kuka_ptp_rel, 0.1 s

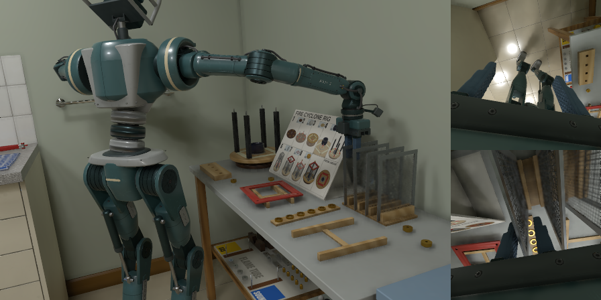R joints 103 107 -122 57 98 -71 -7, 144 -764 922, 0 0 -100, -70 -72 0, 25. L joints 94 64 -69 121 -76 110 78, 359 266 1166, 0 0 -100, 30 -95 0, 91. Torso joints 476. Base. Camera -1091 -924 1251, 87 43 -23, 43 -90 -8

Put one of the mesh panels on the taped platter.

R: PTP_REL {A1 0.47, A2 -0.46, A3 -1.97, A4 -0.52, A5 1.13, A6 1.11, A7 -0.31}
